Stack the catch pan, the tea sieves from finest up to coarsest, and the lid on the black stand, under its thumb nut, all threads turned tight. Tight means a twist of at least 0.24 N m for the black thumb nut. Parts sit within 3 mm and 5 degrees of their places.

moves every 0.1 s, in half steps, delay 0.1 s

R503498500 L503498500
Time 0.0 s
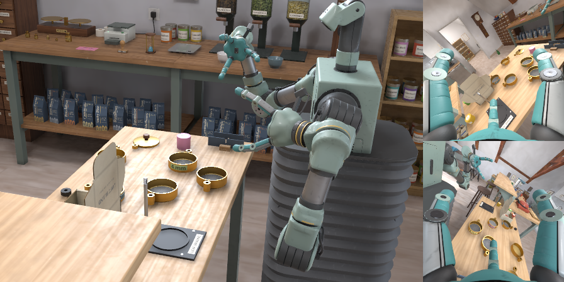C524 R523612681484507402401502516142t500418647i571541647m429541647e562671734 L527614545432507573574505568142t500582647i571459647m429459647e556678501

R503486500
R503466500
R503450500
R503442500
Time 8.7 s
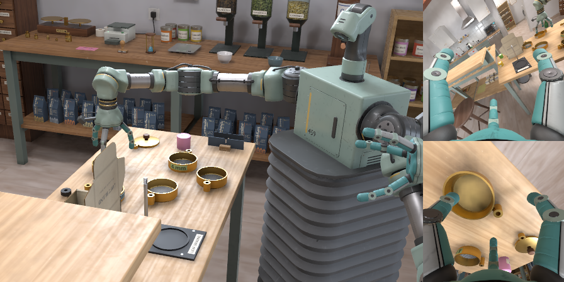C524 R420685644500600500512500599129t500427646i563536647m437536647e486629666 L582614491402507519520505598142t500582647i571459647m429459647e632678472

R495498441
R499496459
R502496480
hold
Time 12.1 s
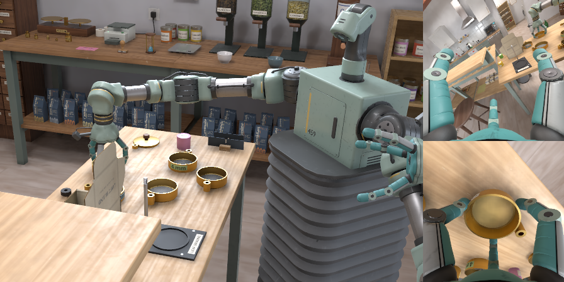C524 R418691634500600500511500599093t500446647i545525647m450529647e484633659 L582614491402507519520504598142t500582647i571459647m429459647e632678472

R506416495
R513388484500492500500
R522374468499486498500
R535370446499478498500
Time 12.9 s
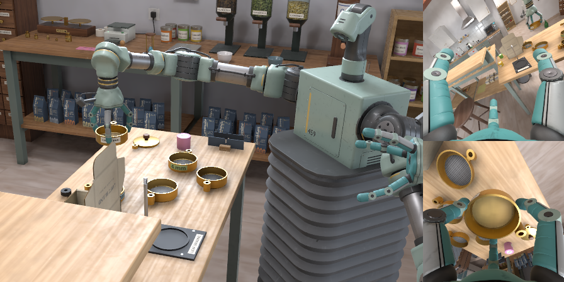C524 R428654617501600500487501599093t500446647i545525647m450529647e484611658 L582614491402507519520505598142t500582647i571459647m429459647e632678472

R561386403499460498500
R561390403499458498500
R563400398499458498500
R567420390499454498500
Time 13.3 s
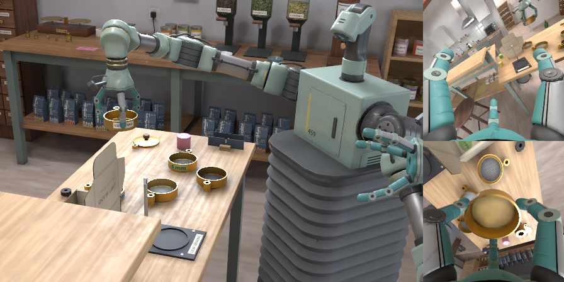C524 R439635600501600499462501593093t500446647i545525647m450529647e485597648 L582614491402507519520504598142t500582647i571459647m429459647e632678472

R571440383499452498500
R576466377499448498500
R579482371497446497500
R581494367497444497500
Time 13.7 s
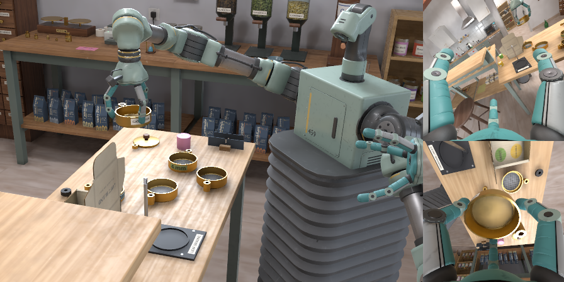C524 R452627578503600500436502576093t500446647i545525647m450529647e487591634 L582614491402507519520504598142t500582647i571459647m429459647e632678472

R581498367497444497500
R578504373496446498500
R573514382496450498500
R565528397496456498500
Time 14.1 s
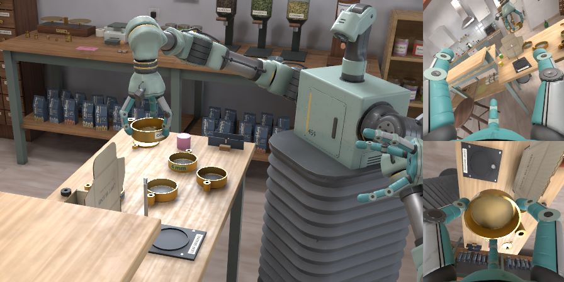C524 R466628554504600499414504551093t500446647i545525647m450529647e491590617 L582614491402507519520504598142t500582647i571459647m429459647e632678472

R558542411497462500500e513536420
R547554426497468500500e509548437
R540560439497474500500e506548445
R530558456497480500500
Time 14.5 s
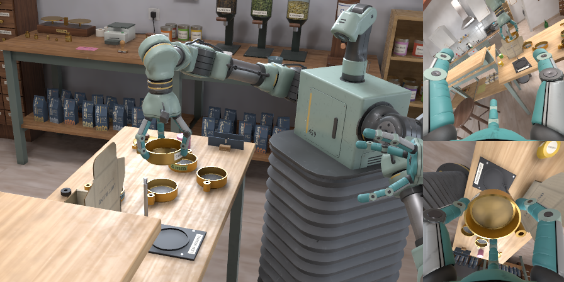C524 R475638539505600499405505532093t500446647i545525647m450529647e493596605 L582614491402507519520504598142t500582647i571459647m429459647e632678472

R524548469499486498500
R512534487
R507520496
R503510503498500501500
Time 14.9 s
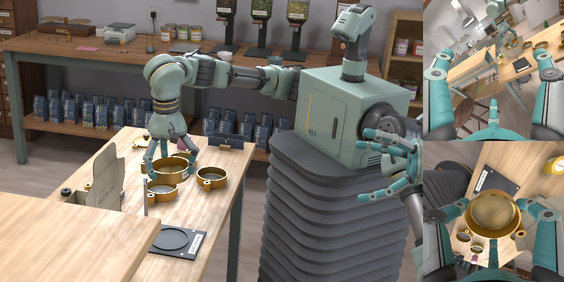C524 R478646535506600499403506525093t500446647i545525647m450529647e493601602 L582614491402507519520504598142t500582647i571459647m429459647e632678472

hold
hold
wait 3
R501496504
R501496507
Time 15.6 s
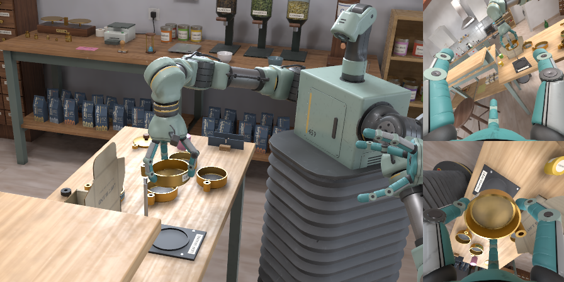C524 R477646535505600499403506526093t500446647i545525647m450529647e492602603 L582614491402507519520504598142t500582647i571459647m429459647e632678472

hold
hold
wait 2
R503500500
R504504499
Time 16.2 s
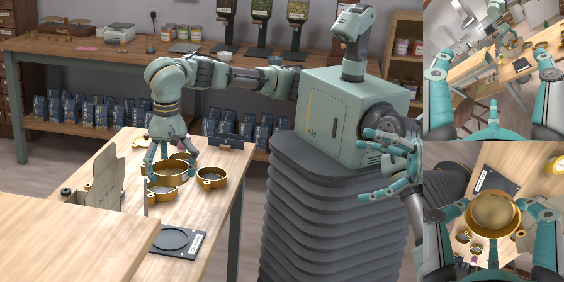C524 R477646535505600499403506526093t500446647i545525647m450529647e492602603 L582614491402507519520504598142t500582647i571459647m429459647e632678472

R504508499
R501510502
R500510503500498500500
R498510504
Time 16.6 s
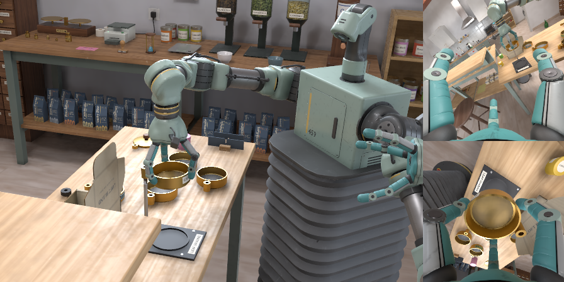C524 R477649535505600499403505525093t500446647i545525647m450529647e492604603 L582614491402507519520504598142t500582647i571459647m429459647e632678472

R501510504
R501510504
R501510504
R501510504
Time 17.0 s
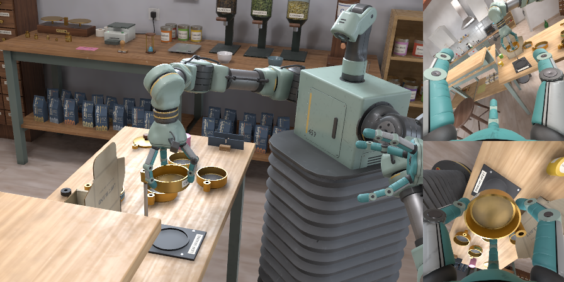C524 R477651535505600499403506525093t500446647i545525647m450529647e492605603 L582614491402507519520504598142t500582647i571459647m429459647e632678472

R503510503
R503510503
R503506503
R503502503
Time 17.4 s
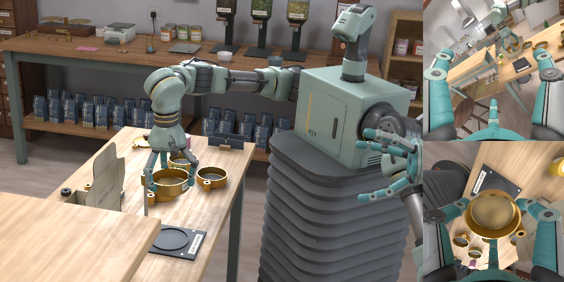C524 R477653535505600499403506525093t500446647i545525647m450529647e491607603 L582614491402507519520504598142t500582647i571459647m429459647e632678472

hold
hold
hold
R503502503501500502500m520487499
R503512503501500504500
